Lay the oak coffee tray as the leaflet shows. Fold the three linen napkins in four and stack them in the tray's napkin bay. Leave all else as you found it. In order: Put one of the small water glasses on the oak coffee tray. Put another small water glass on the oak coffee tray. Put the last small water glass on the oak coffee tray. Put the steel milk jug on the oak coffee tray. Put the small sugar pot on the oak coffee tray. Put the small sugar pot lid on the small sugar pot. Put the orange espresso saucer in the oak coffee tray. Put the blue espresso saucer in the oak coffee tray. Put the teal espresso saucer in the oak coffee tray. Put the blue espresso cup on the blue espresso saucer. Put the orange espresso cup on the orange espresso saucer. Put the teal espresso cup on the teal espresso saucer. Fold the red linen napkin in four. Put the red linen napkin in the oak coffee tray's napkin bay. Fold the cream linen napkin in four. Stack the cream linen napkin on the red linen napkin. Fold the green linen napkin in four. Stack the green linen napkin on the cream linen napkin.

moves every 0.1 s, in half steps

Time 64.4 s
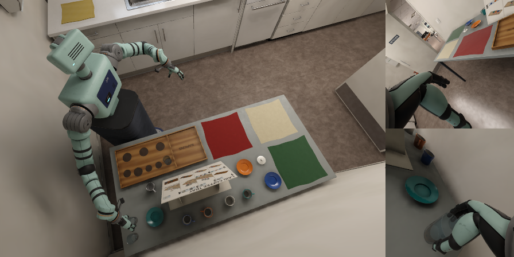C567 R402791224500600500569500428054t513504605i518572605m503570605e339757295 L465754457500600500402500518081t513510603i518411604m503411605e404741517

Rt500503500i500496500m500495500
Rt500503500i500495500m500495500
Rt500503500i500495500m500495500
Rt500504500i500495500m500497500
Rt500499500i500495500m500500499
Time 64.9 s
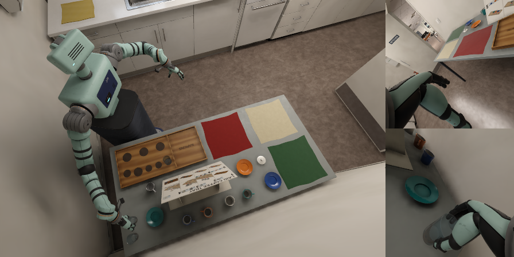C567 R402791224500600500569500428045t513507605i518565606m503564606e339757295 L465754457500600500402500518081t513510603i518411604m503411605e404741517

Rt500501500i500499500m500498500
Rt500507499i500496499m500497499
Rt500514499i500494499m500495499
Rt500515499i500492499m500495499
Rt500515499i500490499m500493499
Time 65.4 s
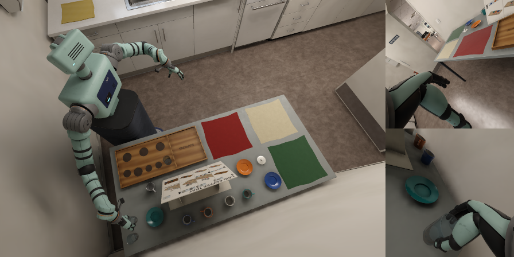C567 R402791224500600500569500428043t513508605i518564605m503564605e339757295 L465754457500600500402500518081t513510603i518411604m503411605e404741517

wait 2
Rt501515498
hold
R497486504
R497472506
R496454509
